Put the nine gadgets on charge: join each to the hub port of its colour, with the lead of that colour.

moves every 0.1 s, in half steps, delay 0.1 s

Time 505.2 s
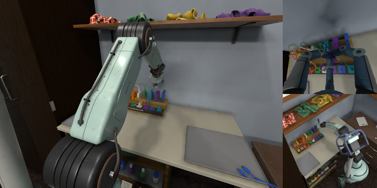C523 R528581487511566574544564437004t500496632i515506632m492504633e493505366

R519514559515512505500
R516512546512510504500
R512510535510506501500
R508508525507504500500
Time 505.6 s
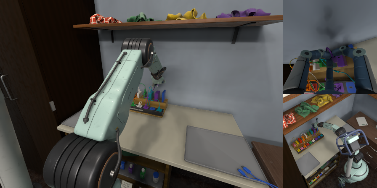C523 R532584500515558580535572440004t500496632i515506632m492504633e495516374

R505504516
R502500508503502501500
hold
hold
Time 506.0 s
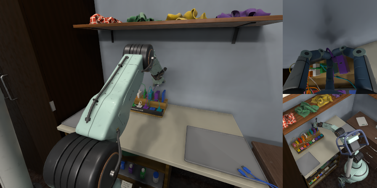C523 R534585503517556581533575442004t500496632i515506632m492504633e496520376

R500506500502502496500
R500510500503506493500
R497516499503512489500
R496522498505514485500
